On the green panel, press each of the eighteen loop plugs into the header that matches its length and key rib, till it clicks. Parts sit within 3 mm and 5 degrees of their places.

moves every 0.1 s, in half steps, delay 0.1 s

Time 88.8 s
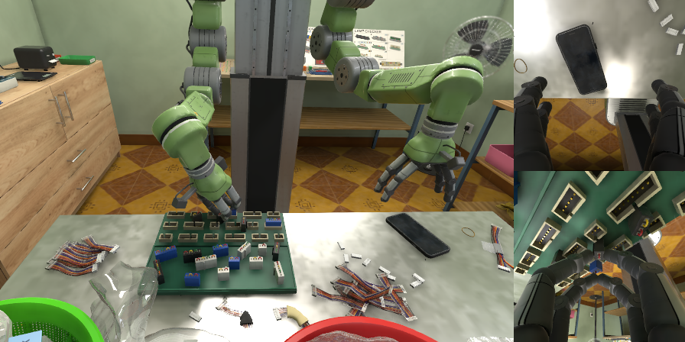C531 R488609392528591530426500567009t518487646i518511646m482503645r482492646e470551451 L598592390500600500400500496126t518574647i518426647m482426647r482574647e575543463

R499496502
R502482501
R502468501
R504458500500510500500t500526485
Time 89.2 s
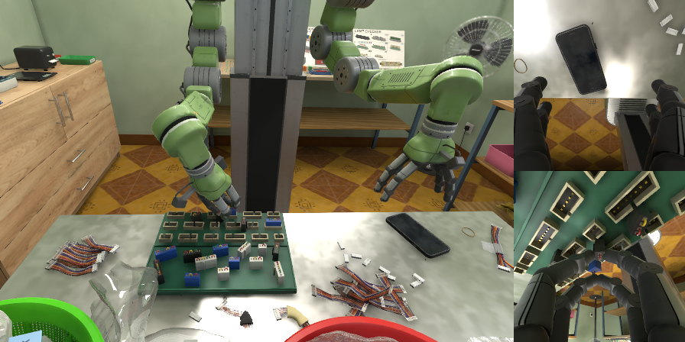C531 R488607392528591530426500567008t518488646i518512646m482502645r482493646e470550451 L598592390500600500400500496126t518574647i518426647m482426647r482574647e575542463

R508460497500526500500
R517474492500552500500e498514519
R525490487500572500500
R528498486500582500500
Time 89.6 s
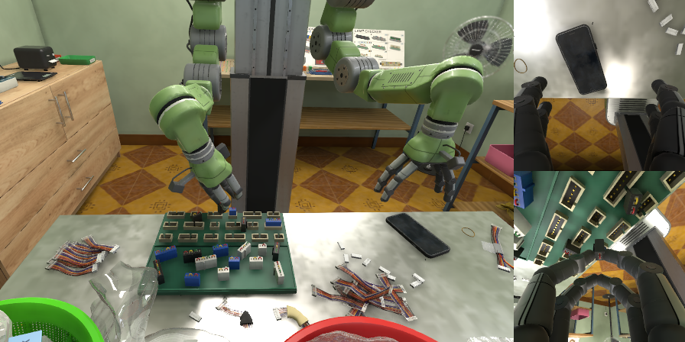C531 R491601391534591522446500584008t518488646i518512646m482502645r482493646e469553455 L598592390500600500400500496126t518574647i518426647m482426647r482574647e575543463

R529498484500586500500
R526500485501588498500
R526498485501586498500
R524498485500586500500
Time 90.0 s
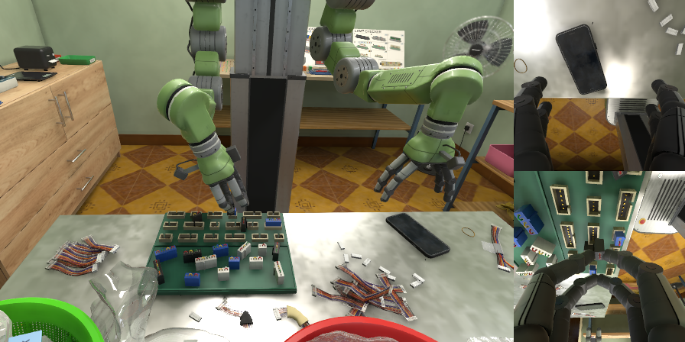C531 R497601386540592498505500600008t518488646i518512646m482502645r482493646e470562464 L598592390500600500400500496126t518574647i518426647m482426647r482574647e575543463

R524498485498588499500
R522500486499588497500
R521498487499586497500
R521500487500586500500
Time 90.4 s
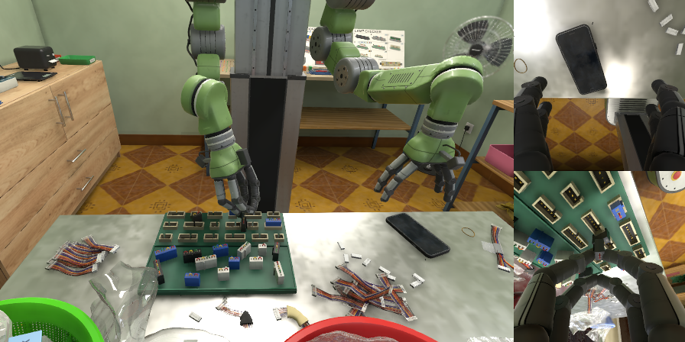C531 R502600382532591475562500578008t518488646i518512646m482502645r482493646e471566472 L598592390500600500400500496126t518574647i518426647m482426647r482574647e575543463

R521500487500586500500
R519498487500586500500
R518498488499586497500
R517498490498588499500
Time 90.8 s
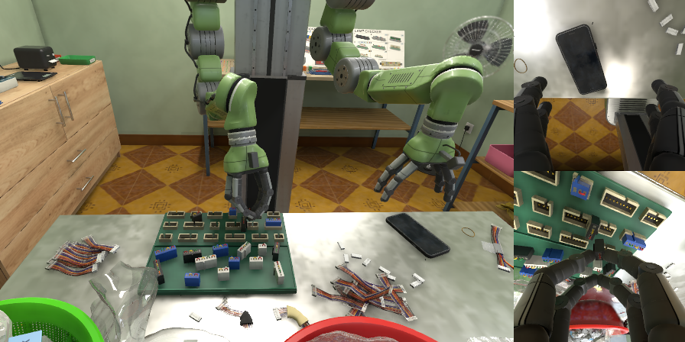C531 R505600379511592461596500528008t518488646i518512646m482502645r482493646e474566472 L598592390500600500400500496126t518574647i518426647m482426647r482574647e575543463

R518498493500586500500
R518498493500586500500
R518500493500586500500
R520500494500586500500
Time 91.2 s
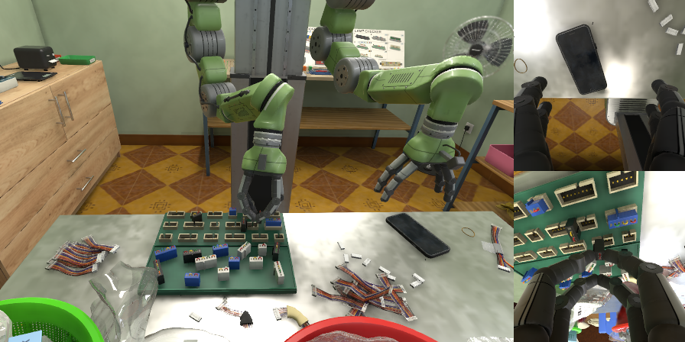C531 R509600377486591462594500466008t518488646i518512646m482502645r482493646e481564463 L598592390500600500400500496126t518574647i518426647m482426647r482574647e575543463

R519498496501586498500
R521498496499586497500
R521500496498584499500
R522512499500584500500
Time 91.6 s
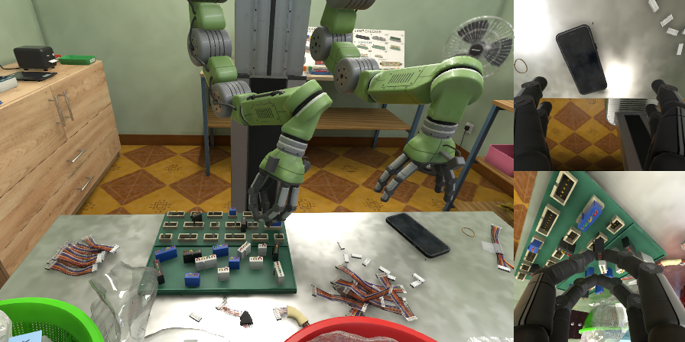C531 R513601376467591477556499417008t518488646i518512646m482502645r482493646e492559451 L598592390500600500400500496126t518574647i518426647m482426647r482574647e575543463

R521524498500582500500
R516524498501562498500
R509516500501538498500
R501506503499518497500
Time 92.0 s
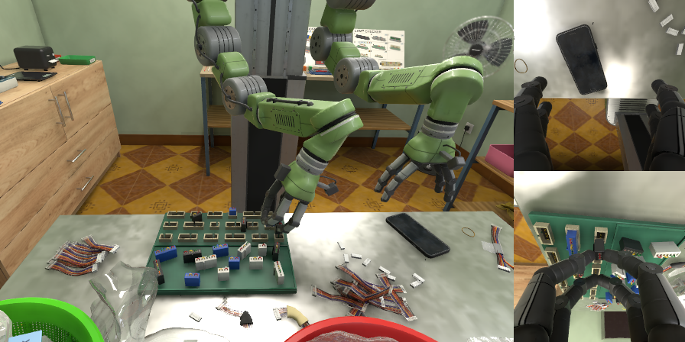C531 R516605376459591495511500401008t518488646i518512646m482502645r482493646e498554442 L598592390500600500400500496126t518574647i518426647m482426647r482574647e575543463

R498500504498506499500
hold
hold
R499502502499500502500
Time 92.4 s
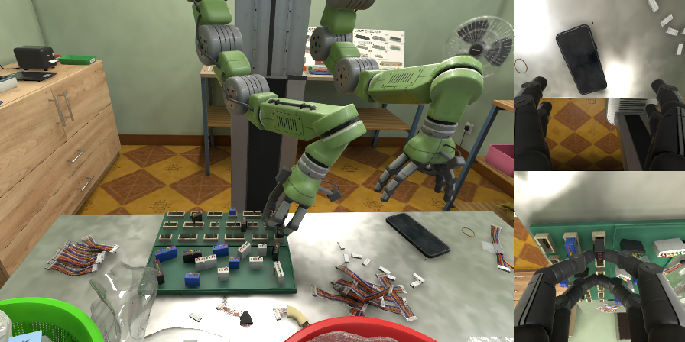C531 R517606376459591498503499400008t518488646i518512646m482502645r482493646e499553440 L598592390500600500400500496126t518574647i518426647m482426647r482574647e575543463

R499504502498502504500
R497508501
R497510501
R497516503500500500500
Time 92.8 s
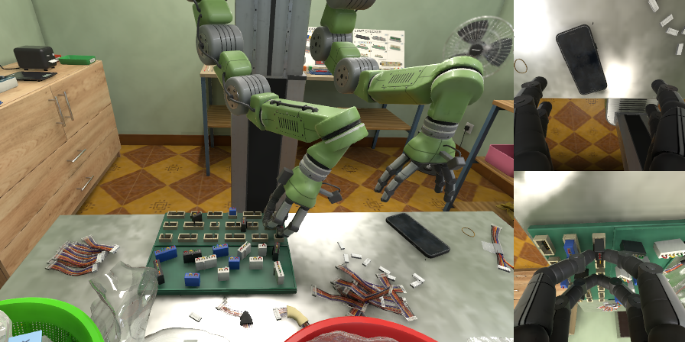C531 R517607376457590498502499400008t518488646i518512646m482502645r482493646e499553440 L598592390500600500400500496126t518574647i518426647m482426647r482574647e575543463

R495520502
R494526504
R492530503
R491526505
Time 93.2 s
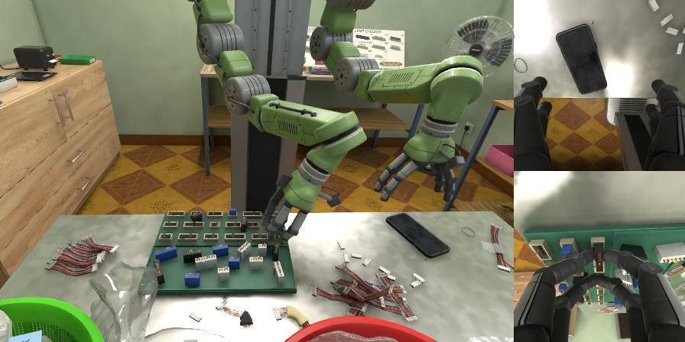C531 R517610376458591498502498400008t518488646i518511645m482502645r482493646e499554440 L598592391500600500400500496126t518574647i518426647m482426647r482574647e575543463

R493518506
R496504505
R500492504
R500490504
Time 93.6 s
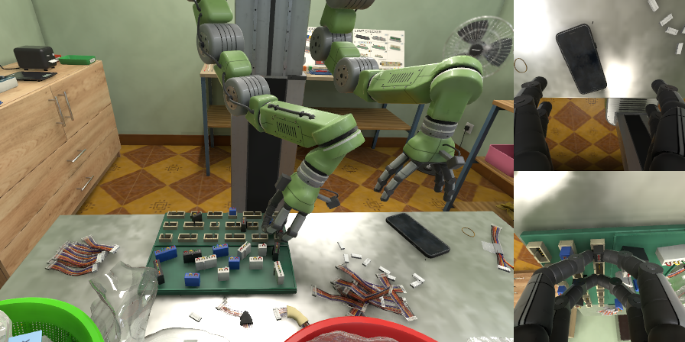C531 R517610376458591498502499400008t518487646i518511645m482502645r482493646e499554440 L598592390500600500400500496126t518574647i518426647m482426647r482574647e575543463

hold
hold
hold
Rt500521490i500470483m500473482r500530482
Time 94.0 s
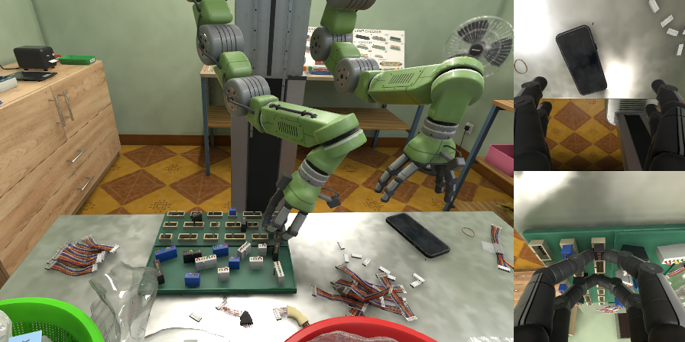C531 R517609376457590498502499400008t518487645i518511646m482502645r482493646e499554440 L598592390500600500400500496126t518574647i518426647m482426647r482574647e575543463

Rt500507497i500489495m500490495r500511495
Rt500499500i500499500m500501500r500499500
Rt500499500i500501500
Rt500499500i500501500m500501500r500499500
Rt500498499i500501499m500501499r500499499
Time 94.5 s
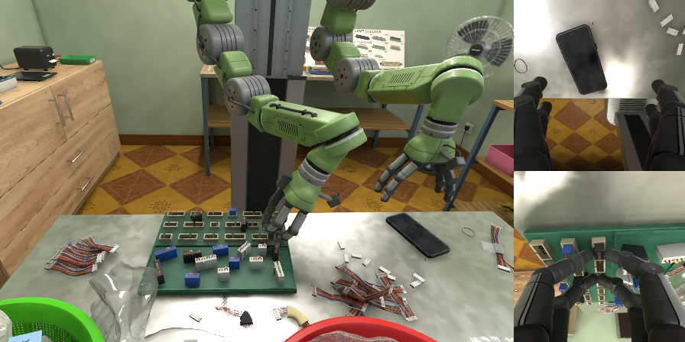C531 R517609376457590498502499400013t518485646i518514647m482504645r482490647e499553440 L598592390500600500400500496126t518574647i518426647m482426647r482574647e575543463

Rt500495500i500503499m500506500r500495500
Ri500505500m500512501r500493500
Rt500498500i500503500r500493500
Rt500501500m500508501
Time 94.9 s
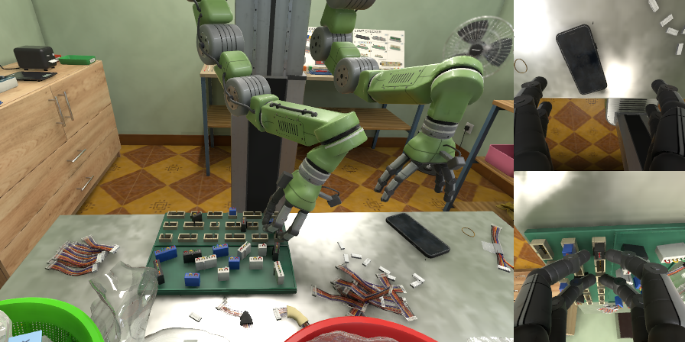C531 R517609376457590498502499400021t518481646i518517646m482512646r482485646e499553440 L598592390500600500400500496126t518574647i518426647m482426647r482574647e575543463

R499498502r500498500
R499490502t500501501i500500501
R499480502t500501501i500499501m500500501r500501501
R497474501t500502499i500497499m500496499r500503499
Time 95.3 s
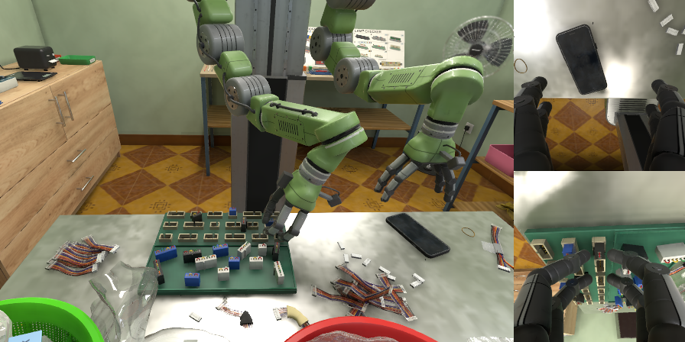C531 R517608376457590498502499400020t518482646i518518646m482518646r482482646e499553440 L598592390500600500400500496126t518574647i518426647m482426647r482574647e575543463

R493474495t500506498i500490497m500490497r500510497
R469482462t500501500i500501500m500501500r500499500
R443492427501500498500t500499501i500503501m500503501r500497501
R430500406502498496500
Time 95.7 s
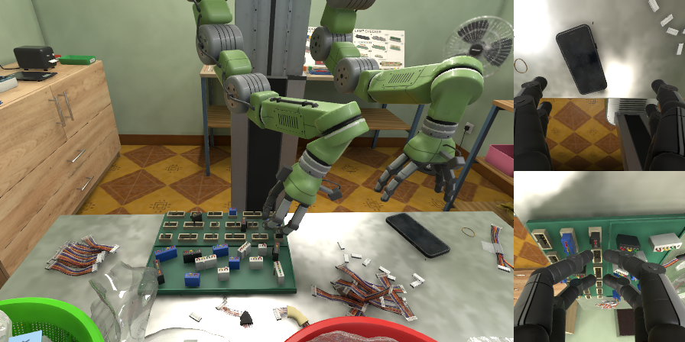C531 R513603371457590498502499400013t518485646i518514646m482514646r482486645e498550435 L598592391500600500400500496126t518574647i518426647m482426647r482574647e575543463

R433504409502498496500
R457502444t500499500
R484498482m500501500
hold
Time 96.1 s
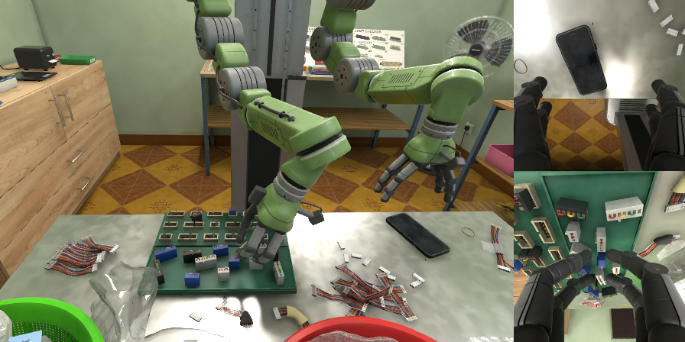C531 R503604355459591500503501400017t518483646i518517646m482516646r482484646e496545426 L598592390500600500400500496126t518574647i518426647m482426647r482574647e575543463

hold
hold
hold
R496500498
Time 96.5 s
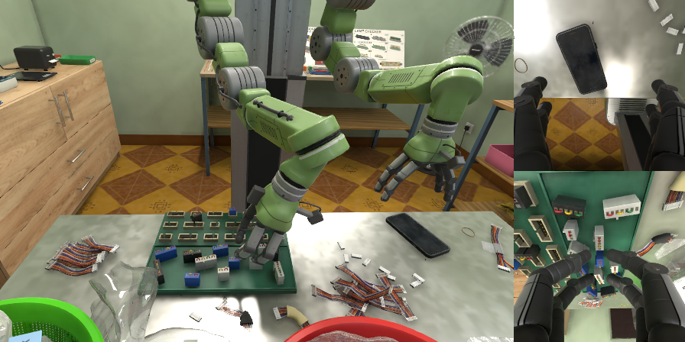C531 R503604355459591499503500400018t518483646i518517646m482517646r482483646e496545426 L598592390500600500400500496126t518574647i518426647m482426647r482574647e575543463

hold
hold
hold
R498512504
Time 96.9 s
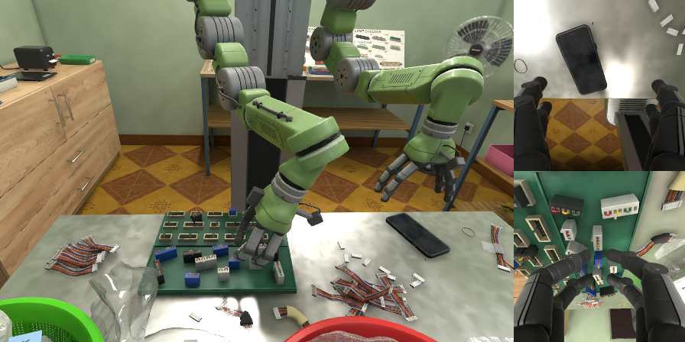C531 R502604355459591499503500400018t518483646i518517646m482517646r482483646e496545426 L598592390500600500400500496126t518574647i518426647m482426647r482574647e575543463

R498526504
R498526504
R499514502t500502500i500498500m500498500r500502500
Rt500504500i500496500m500495500r500504500
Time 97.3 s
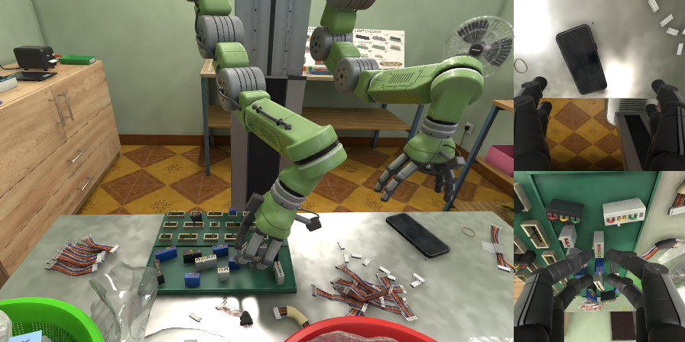C531 R502608355459591499503500400018t518483646i518517646m482517646r482483646e496545426 L598592390500600500400500496126t518574647i518426647m482426647r482574647e575543463

R498500504t500504500i500496500
Rt500504500i500496500m500495500r500504500
Rt500504500i500495500m500495500r500504500
Rt500499500i500501500m500495500r500504500
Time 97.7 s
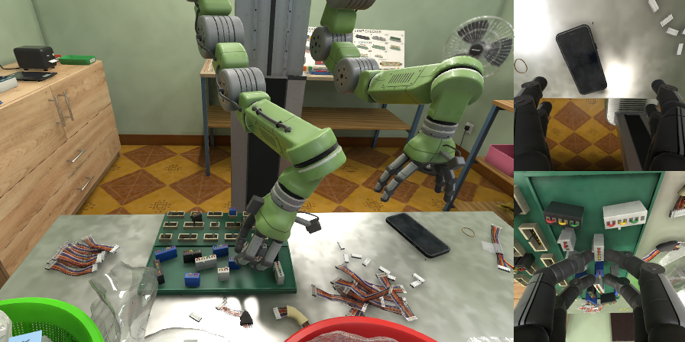C531 R503609355459591499503500400010t518487647i518513647m482512647r482488646e496546426 L598592390500600500400500496126t518574647i518426647m482426647r482574647e575543463

Rt500499500i500501500m500495500r500504500
Rm500495500r500504501
Rr500504500
Rt500505498i500492497m500493497r500506497
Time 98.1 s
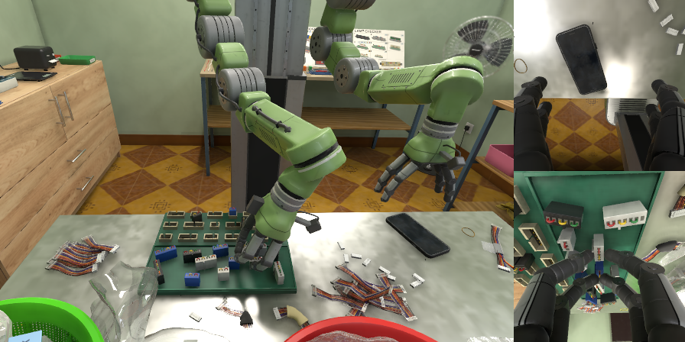C531 R503609355459591499503500400012t518486647i518514647m482506647r482492647e496546426 L598592390500600500400500496126t518574647i518426647m482426647r482574647e575543463

Rt500517493i500476489m500478488r500522488
Rt500526486i500465479m500466476r500533477
R499496502t500528484i500462475m500463472r500537473
R499484502
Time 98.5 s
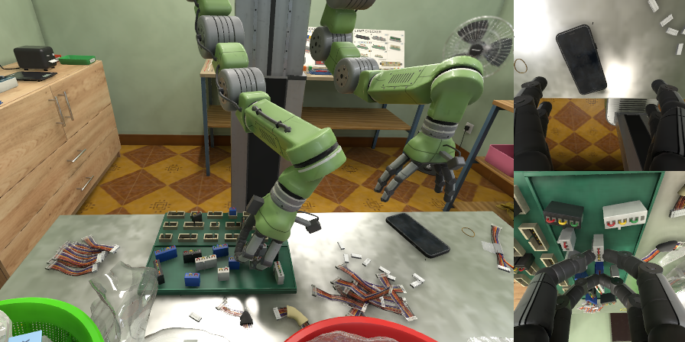C531 R502609355459591499503500400006t518490646i518511646m482504646r482494645e496546426 L598592390500600500400500496126t518574647i518426647m482426647r482574647e575543463

R497470503
R486460511i500462475
R470458524
R444472543
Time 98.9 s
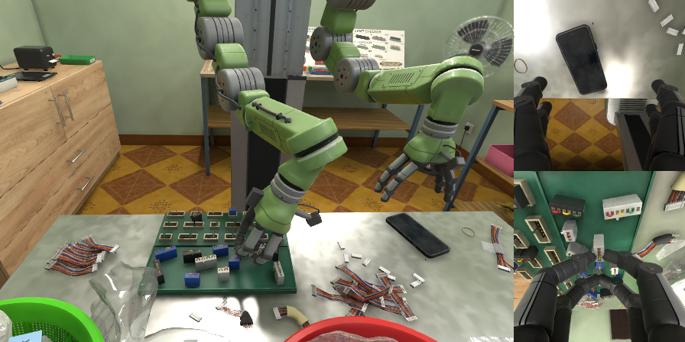C531 R501603356459591498503500400005t518490646i518511646m482504646r482495645e494548429 L598592390500600500400500496126t518574647i518426647m482426647r482574647e575543463

R420492561500500500500
R407516571
R408528569
R431528552
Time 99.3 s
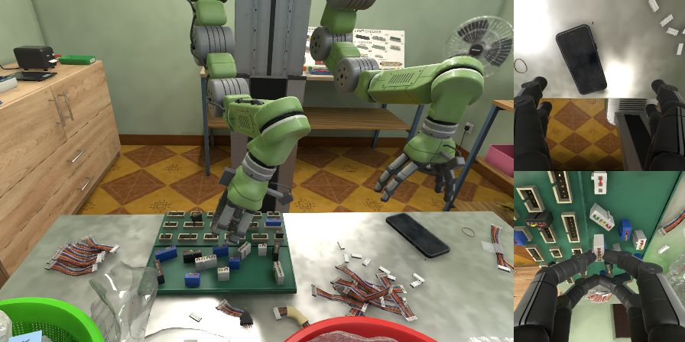C531 R485602368460592497504499400005t518490646i518511646m482504646r482495645e483559444 L598592390500600500400500496126t518574647i518426647m482426647r482574647e575543463

R457520533
R480510515
hold
hold
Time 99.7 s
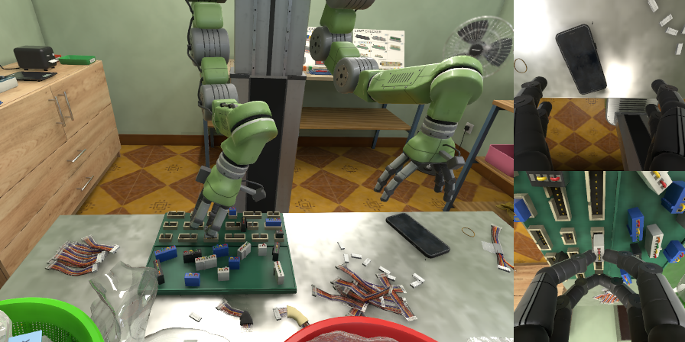C531 R477606374460592498504499400005t518490646i518511646m482504646r482495645e480561448 L598592390500600500400500496126t518574647i518426647m482426647r482574647e575543463

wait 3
R499498502
hold
hold
R498500504500502500500
